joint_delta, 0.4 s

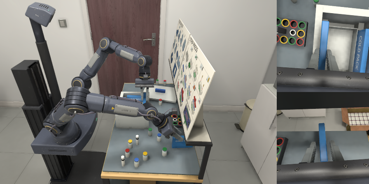R joints 15 38 20 78 -50 27 20, 705 -249 88, 70 7 -71, 10 -100 0, 34. L joints -10 38 23 72 -17 73 -56, 520 3 140, 1 -31 -95, -100 -1 0, 17. Torso joints 432. Base. Camera 559 -954 774, -7 85 -52, 100 7 -2

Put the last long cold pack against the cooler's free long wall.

R501529517457492518492500 L506503497521497475499483 T499 B500500500
